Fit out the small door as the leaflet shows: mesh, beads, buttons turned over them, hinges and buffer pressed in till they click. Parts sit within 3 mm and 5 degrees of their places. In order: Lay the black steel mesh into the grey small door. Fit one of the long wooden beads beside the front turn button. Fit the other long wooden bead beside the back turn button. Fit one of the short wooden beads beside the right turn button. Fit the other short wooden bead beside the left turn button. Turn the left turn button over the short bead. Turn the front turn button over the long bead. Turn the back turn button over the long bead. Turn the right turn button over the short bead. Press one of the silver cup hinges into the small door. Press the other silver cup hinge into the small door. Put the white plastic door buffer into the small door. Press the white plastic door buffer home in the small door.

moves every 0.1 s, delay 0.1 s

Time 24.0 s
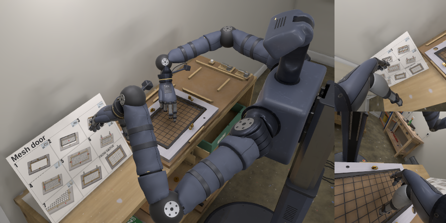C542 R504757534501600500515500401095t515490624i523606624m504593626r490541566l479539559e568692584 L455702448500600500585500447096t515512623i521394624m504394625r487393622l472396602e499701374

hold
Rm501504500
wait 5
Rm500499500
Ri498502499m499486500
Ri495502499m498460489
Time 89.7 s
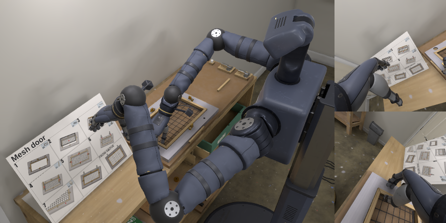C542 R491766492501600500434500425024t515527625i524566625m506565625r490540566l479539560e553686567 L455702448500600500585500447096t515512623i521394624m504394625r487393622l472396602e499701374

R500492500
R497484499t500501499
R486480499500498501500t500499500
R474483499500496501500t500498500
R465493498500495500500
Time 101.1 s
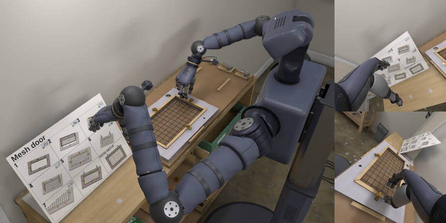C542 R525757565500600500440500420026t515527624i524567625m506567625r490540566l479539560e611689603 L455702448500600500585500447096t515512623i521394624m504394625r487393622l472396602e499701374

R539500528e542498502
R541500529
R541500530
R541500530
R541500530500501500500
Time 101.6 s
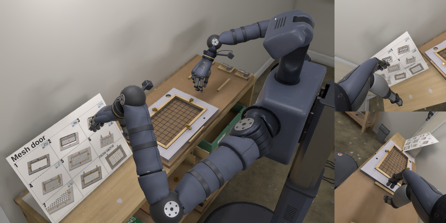C542 R545757579500600500440500420026t515527624i524567625m506567625r490540566l479539560e633689603 L455702448500600500585500447096t515512623i521394624m504394625r487393622l472396602e499701374

R541501530
R541500530
R541500530
R540500530500500499500
R540500530
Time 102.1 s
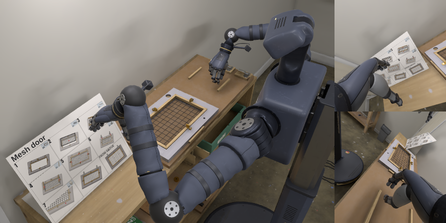C542 R570757597499600500439499421026t515527624i524567625m506567625r490540566l479539560e656690596 L455702448500600500585500447096t515512623i521394624m504394625r487393622l472396602e499701374

R541500530
R541501530
R541501530
R540500530
R538500528
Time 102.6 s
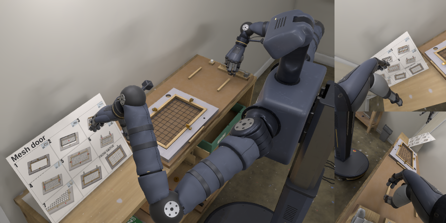C542 R590757611499600500439499421026t515527624i524567625m506567625r490540566l479539560e665689591 L455702448500600500585500447096t515512623i521394624m504394625r487393622l472396602e499701374

R535501525
R525504518
R515505511
R506504505
hold
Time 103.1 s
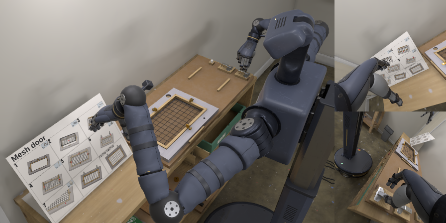C542 R606758623499600500439499421026t515526624i524567625m506567625r490540566l479539560e668689589 L455702448500600500585500447096t515512623i521394624m504394625r487393622l472396602e499701374

R500500500
hold
R500500500500501500500
hold
hold
R500506500
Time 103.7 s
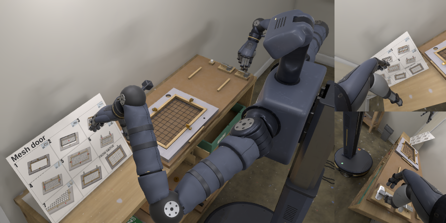C542 R606759623500600500438500421026t515526624i524567625m506567625r490540566l479539560e668689589 L455702448500600500585500447096t515512623i521394624m504394625r487393622l472396602e499701374

R501512500
R500514501
R500514501
R500512500
R500509499
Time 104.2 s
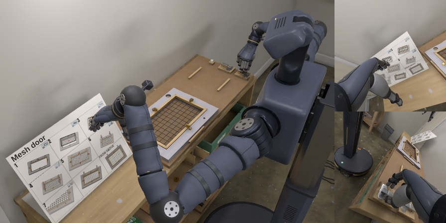C542 R606764623500600500439500421026t515526624i524567625m506567625r490540566l479539560e666689590 L455702448500600500585500447096t515512623i521394624m504394625r487393622l472396602e499701374

R500505500501499500500
hold
hold
hold
Rt500507500i500495500m500492500
Rt500509500m500490500
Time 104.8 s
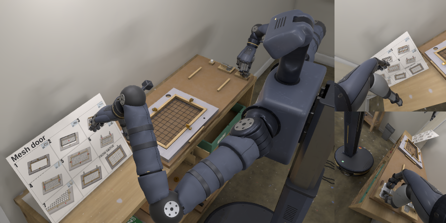C542 R606767623500600500439500421026t515527624i524567625m506567625r490540566l479539560e665689591 L455702448500600500585500447096t515512623i521394624m504394625r487393622l472396602e499701374

Rt500504500i500495500m500496500
Rt500503500i500494500m500496500
Rt500505498i500497499m500497498
Rt502521493i498491497m499489496r500500498l500500498
Rt504533484i497486493m499483491r500500497
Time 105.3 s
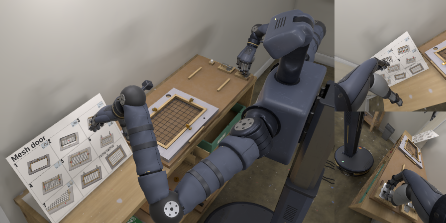C542 R606767623500600500439500421012t516533624i524560625m506560625r490540566l479539560e665689591 L455702448500600500585500447096t515512623i521394624m504394625r487393622l472396602e499701374

Rt504535482i497483493m499481490l501500497
Rt504535482i498483492m499481490r500500497
Rt503534483i498483493r500500497l501500498
Rt502532484i497485494r500500497l500500498
Rt502529486i497488495m495484492r500500497l500500498
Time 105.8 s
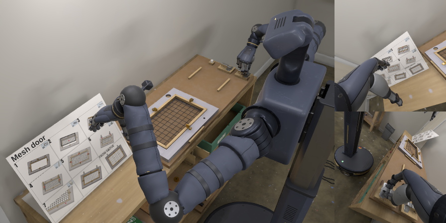C542 R606767623500600500439500421009t517535624i524558624m510559625r490540562l479539556e665689591 L455702448500600500585500447096t515512623i521394624m504394625r487393622l472396602e499701374

Rt502526488i498490496m495485493r500500497l500500498
R500495500t501522491i499491497m496487494l500501498
R500486500t501521492r500501498l500501498
R496475497r500501498l500501498
R490467492m500488494
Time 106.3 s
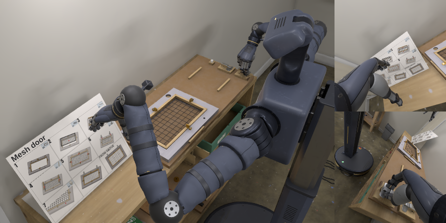C542 R606761623500600500439500421009t516535624i523559625m505559625r491540558l479541552e667689590 L455702448500600500585500447096t515512623i521394624m504394625r487393622l472396602e499701374

R479470485
R465482477t501522491r499501499l500501499
R457494473
R455499471t501523490i499490496m500487494r499502499
R455500470
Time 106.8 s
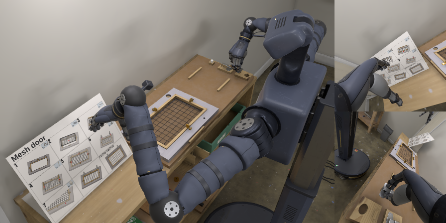C542 R590753613500600501439501421009t516535624i523559625m506559625r490541556l478542551e666688591 L455702448500600500585500447096t515512623i521394624m504394625r487393622l472396602e499701374

R456500470t501524490i498489496
R456499470
R455499470
R455500470
R456500470e467501512
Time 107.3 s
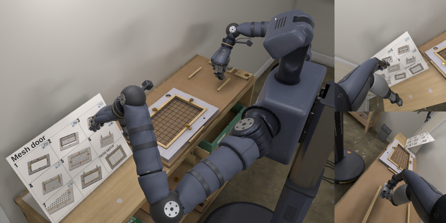C542 R566753597500600500439501421009t516535624i523559625m507559625r490542556l478542551e653690597 L455702448500600500585500447096t515512623i521394624m504394625r487393622l472396602e499701374

R456500470e464499511
R456499471t500523490i499491496
R456500470
R455499470
R456500470t501524490i499490497m498486493
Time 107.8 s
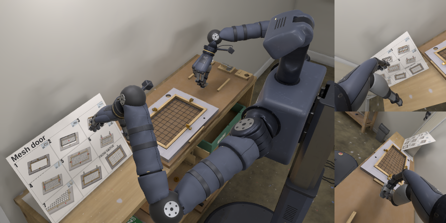C542 R541753581501600500439501421009t516535624i523559624m507559625r490542556l478542551e633691603 L455702448500600500585500447096t515512623i521394624m504394625r487393622l472396602e499701374

R456500471500501500500t501526489i499489496m498485492e454501500
R456500471i498489496m498484492e454498498
R456500470m498485492e453499495 Le500501500
R456499470t501525489i498490496e452502491
R455498470e453500488
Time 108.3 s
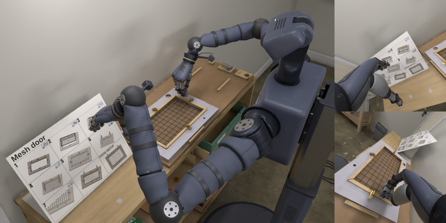C542 R515753563501600500439501421009t515535624i523559625m505559625r490542556l478542551e603692601 L455702448500600500585500447096t515512623i521394624m504394625r487393622l472396602e499701374

R456500471500500501500e454502485
R456500471e455502482
R456500470e456500479
R456500470
R455499470
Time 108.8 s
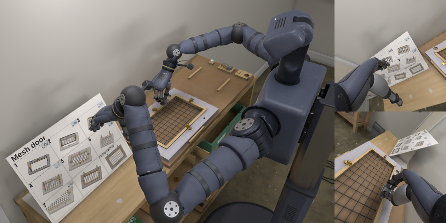C542 R493753549501600500439500421009t515535623i524559625m505559625r490542556l478542551e582692593 L455702448500600500585500447096t515512623i521394624m504394625r487393622l472396602e499701374

R456499471
R456500471e461503464
R457501471e461504459
R459504473e464505456
R464509476
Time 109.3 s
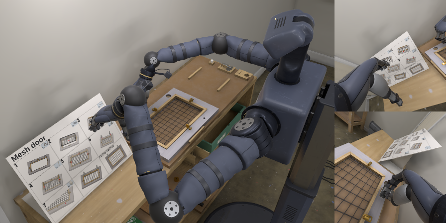C542 R467754532501600500439500421009t515535623i524559625m505559625r490542556l478542551e555695570 L455702448500600500585500447096t515512623i521394624m504394625r487393622l472396602e499701374

R474514483
R487517492
R497515500
hold
R500501501
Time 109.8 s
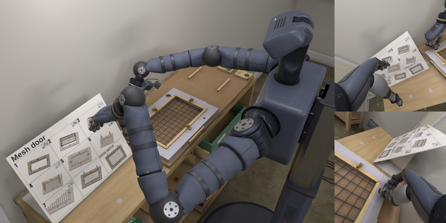C542 R460761527501600500439500421009t515535623i524559625m505559625r490542556l478542551e549700558 L455702448500600500585500447096t515512623i521394624m504394625r487393622l472396602e499701374

Rt501526489i498489496
hold
hold
hold
hold
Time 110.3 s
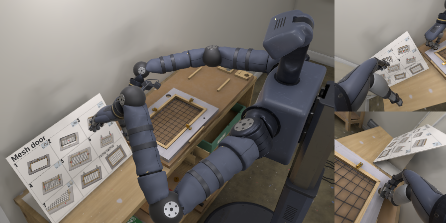C542 R459761527500600500439500421009t515535624i523559625m505559625r490542556l478542551e549700558 L455702448500600500585500447096t515512623i521394624m504394625r487393622l472396602e499701374

hold
R502503500500497501500t500525489
R503505500500494501500
R502506500
R501506500500498500500
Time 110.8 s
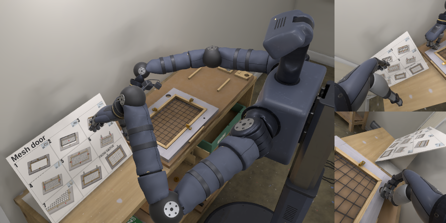C542 R460762527499600500443500418009t515535623i523559625m505559625r490542556l478542551e549701558 L455702448500600500585500447096t515512623i521394624m504394625r487393622l472396602e499701374

R501506500
R500505500
hold
hold
R500505500
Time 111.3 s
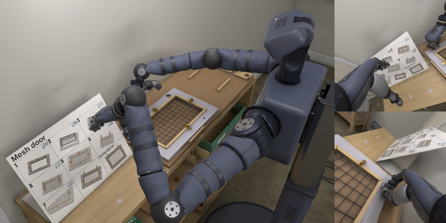C542 R460763527499600500443500418009t514535623i523559625m505559625r490542556l478542551e549703557 L455702447500600500585500447096t515512623i521394624m504394625r487393622l472396602e499701374

hold
hold
R501500500
R501496500
R500492500
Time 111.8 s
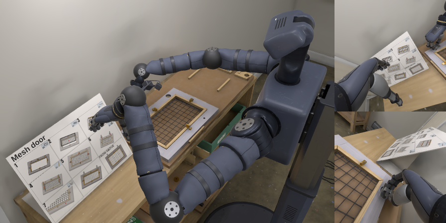C542 R460763527500600500444500417009t514535623i523559625m505559625r490542556l478542551e549702558 L455702448500600500585500447096t515512623i521394624m504394625r487393622l472396602e499701374

R500489500
R500492500
hold
hold
hold
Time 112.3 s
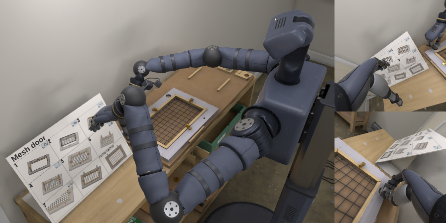C542 R460760527499600500443500418009t514535623i523559625m505559625r490542556l478542551e549701558 L455702448500600500585500447096t515512623i521394624m504394625r487393622l472396602e499701374

hold
hold
R501504499499501500500
R501508499499502500500
R501508500
R501506500500501501500
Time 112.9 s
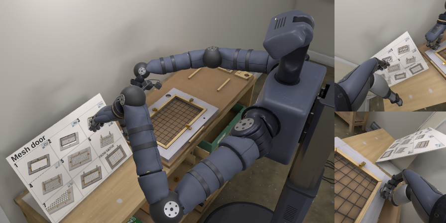C542 R460762527499600499442499419009t514535623i523559625m505559625r490542556l478542551e549702558 L455702448500600500585500447096t515512623i521394624m504394625r487393622l472396602e499701374

R500505500
R500504500
hold
R501503500
hold
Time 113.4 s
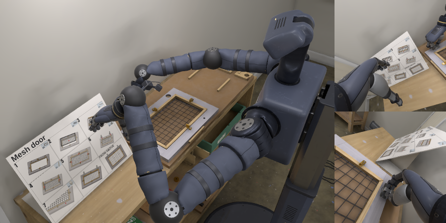C542 R460764527499600499442499419009t514535623i523559625m505559625r490542556l478542551e550703559 L455702448500600500585500447096t515512623i521394624m504394625r487393622l472396602e499701374

hold
hold
R500500501
R500502501
R501507501
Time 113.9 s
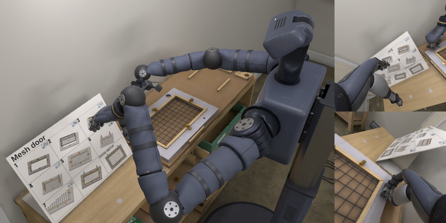C542 R460765527499600499442498419009t514535623i523559625m505559625r490542556l478542551e550704559 L455702448500600500585500447096t515512623i521394624m504394625r487393622l472396602e499701374

R501511501
R501513501e498502496
R501516501e497504495
R501516501t504528488i498488495m501485493
hold
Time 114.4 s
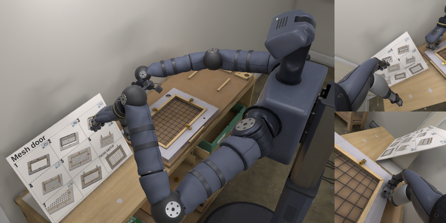C542 R460766527498600499441498419009t514535623i523559625m505559625r490542556l478542551e549704557 L456702447500600500585500447096t515512623i521394624m504394625r487393622l472396602e499701374

Rt504529487i498487495
hold
R502515500
R502509500
R502503500
R502499500
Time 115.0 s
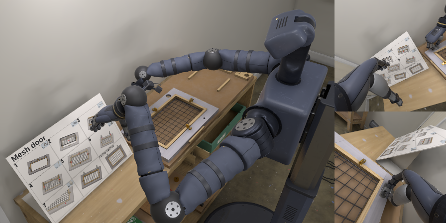C542 R460766527498600500441498419009t515536623i523559624m508560625r490542556l478542551e549704557 L456702447500600500585500447096t515512623i521394624m504394625r487393622l472396602e499701374

R502496500
R502496500t503527488i498488495m497485493
R502496500
Rt502525489m498486493
hold
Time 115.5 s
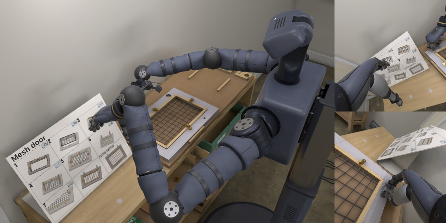C542 R460765527499600499442499419009t516536623i522559625m507560625r490542556l478542551e550703559 L455702448500600500585500447096t515512623i521394624m504394625r487393622l472396602e499701374

Rt502519493i499491497m499489495
R501499500t500507498i500497499m499496499
R501500500t500499500i500501500m499501500
Rt500498500i500502500m500502500
Rt500497500i500503500m500503500
Rt500496500i500504500m500504500
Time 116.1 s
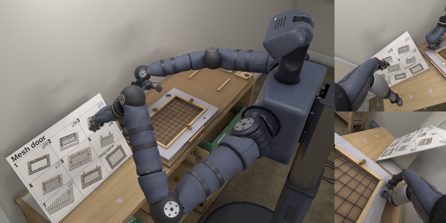C542 R460765527498600499442498419014t515533624i523562625m506562626r490542556l478542551e550703558 L455702448500600500585500447096t515512623i521394624m504394625r487393622l472396602e499701374

Rt500494500i500506500m500505499r500500503l501498502
Ri501504500r500499504l501497503
Rt500497501m500502500r500498507l500499504
Rr500500504l500499503
Rr500500504
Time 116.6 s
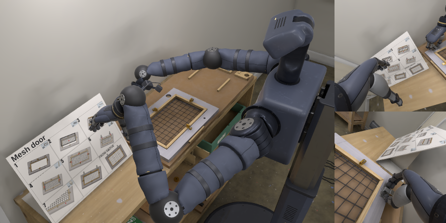C542 R460765527499600499442499419025t515527624i524567625m506567625r490541561l478540555e550703559 L455702448500600500585500447096t515512623i521394624m504394625r487393622l472396602e499701374

R500498500r500500502l500500502
R500491500500500499500r500500502
R502483502r500500502l501500502
R511481511l501500502
R523483521r500499501
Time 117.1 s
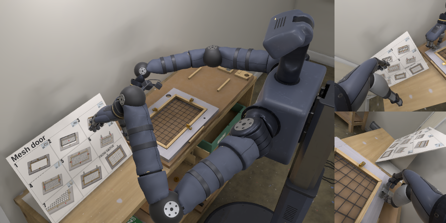C542 R461760527499600499442499419025t515527625i524567625m506567625r490541565l478539558e550701559 L455702447500600500585500447096t515512623i521394624m504394625r487393622l472396602e499701374

R533490530r500499501l500500502e528490544
R538496535e534492544
R539500536e537496540
R539500535e537499535
R539500534e538500531
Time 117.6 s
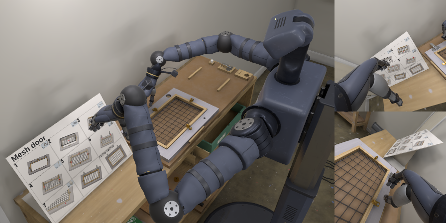C542 R482757546499600500441499419025t515527625i524567625m506567625r490540566l478539560e570697585 L455702448500600500585500447096t515512623i521394624m504394625r487393622l472396602e499701374

R539500535500501499500e539498528
R539501536e541497525
R538500535e540499521
R538500535e540499518
R539500535e540500515
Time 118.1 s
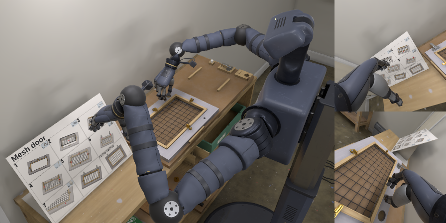C542 R503757565499600500441499420025t515527625i524567625m506567625r490540566l478539560e592696597 L455702448500600500585500447096t515512623i521394624m504394625r487393622l472396602e499701374

R539501535e541499513
R539501535e539499510
R539500535e538499508 Le499501501
R538500535500501500500e538498506
R538501535e536499504
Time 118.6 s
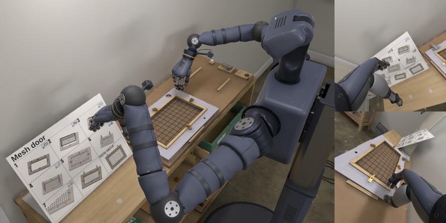C542 R524757584499600500440499420025t515527625i524567625m506567625r490540566l478539560e614696603 L455703448500600500585500447096t515512623i521394624m504394625r487393622l472396602e499701374

R538499535e534497502
R539501535e531496501
R539500535
R538500535500501499500
R538500535
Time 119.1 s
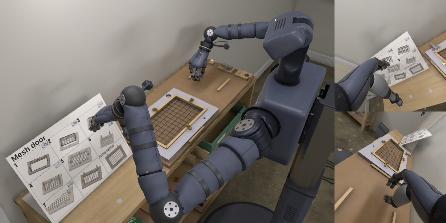C542 R543757601499600500440499420025t515527625i524567625m506567625r490540566l478539560e628694603 L455702448500600500585500447096t515512623i521394624m504394625r487393622l472396602e498702374

R538500535
R539500535
R539500535
R538500535e515496496
R538501535e509497498
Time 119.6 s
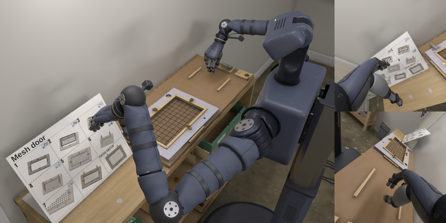C542 R564757619499600500439499421025t515527625i524567625m506567625r490540566l478539560e640694601 L455702448500600500585500447096t515512623i521394624m504394625r487393622l472396602e498702374

R538501535e507497498
R536501533500501499500
R532501529
R523503521
R515505513
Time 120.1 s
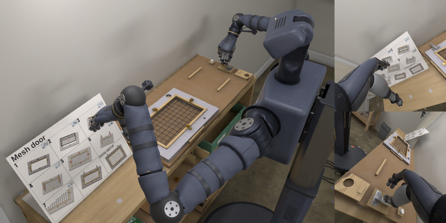C542 R584758637500600499438499421025t515527625i524567625m506567625r490540566l478539560e644693600 L455702448500600500585500447096t515512623i521394624m504394625r487393622l472396602e499701374

R506504506501500500500
R502501502
hold
hold
hold
R499506500
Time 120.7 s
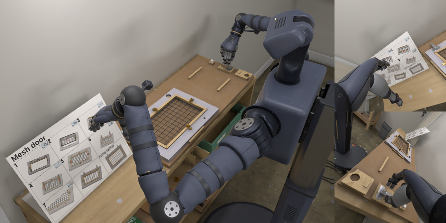C542 R586759639500600500438500421025t515527625i524567625m506567625r490540566l478539560e643694600 L455702448500600500585500447096t515512623i521394624m504394625r487393622l472396602e499701374

R499511500500500499500
R499514500
R499514500
R499512500
R500509500
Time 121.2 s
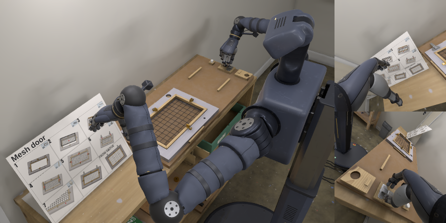C542 R585764639501600500438500421025t515527625i524567625m506567625r490540566l478539560e641695601 L455702448500600500585500447096t515512623i521394624m504394625r487393622l472396602e499701374

hold
hold
hold
Rt500506500i500493501m500495500
R500500500i500491501
Rt500506500i500495500m500495500
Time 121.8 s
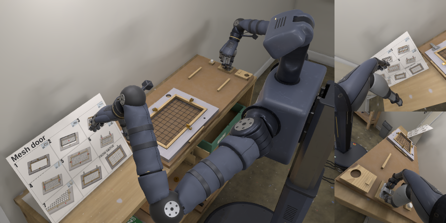C542 R585767639501600500438500421024t515528625i524566625m506566625r490540566l478539560e641696601 L455702448500600500585500447096t515512623i521394624m504394625r487393622l472396602e499701374

Rt500505500i500496500m500495500
Rt500507498i499495499m500497499
Rt502519493i498488496m500492496r500500497l501500498
Rt503529486i497484493m499487493
Rt503524490i498487495m499489495r500500497l501500497
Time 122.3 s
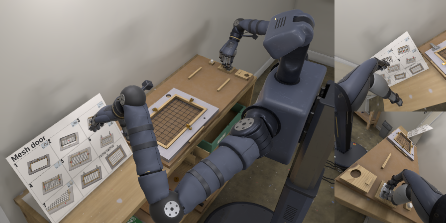C542 R585767639501600500438500421011t515534624i524558626m506561625r490540566l479539559e641696601 L455702448500600500585500447096t515512623i521394624m504394625r487393622l472396602e499701374

Ri498487495m499489495r500500497l501500497
Ri498486495m500488495r500500497
Ri497487495m500489495r500500497l501500498
Rt503522492r500500497l500500498
Rt503520493i497489496m499490496l500500498
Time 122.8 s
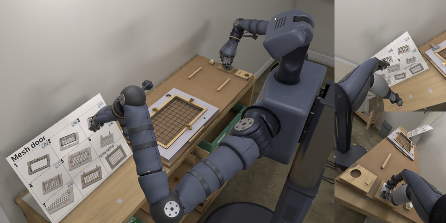C542 R585767639501600500438500421009t515535624i524558626m507560625r490540561l479539555e641696601 L455702448500600500585500447096t515512623i521394624m504394625r487393622l472396602e499701374

R500495500t503518493m499491496r500501497l500500498
R500486500t503518494i499490497m499492497l500501498
R497475498t502517495
R491466493t502516495r500501499
R480470485t502515495i498491497m499493497l500501499
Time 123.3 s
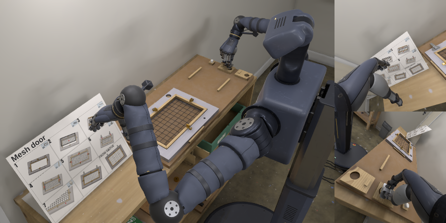C542 R585761639500600500438500421010t515534624i524558626m507560625r490541558l479540552e642695600 L455702448500600500585500447096t515512623i521394624m504394625r487393622l472396602e499701374

R468483476t502513495i498492497m499494497r500501499
R459495471t502512496i498493497m500495498r499501499l500501499e491496503
R456499469t502510497i499494498m500496498r499501499
R456499468t502514496i499493497m500495498r499501499
R457500468t502517494i499491497m499493497
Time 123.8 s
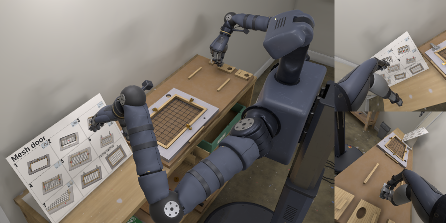C542 R567753627501600500439501421010t515534624i524558626m506560625r490542556l478541551e640692601 L455702448500600500585500447096t515512623i521394624m504394625r487393622l472396602e499701374

R457500469r500501500
R457500469i498491497
R457500468e472501503
R458500468e471500502
R458500468e468501501
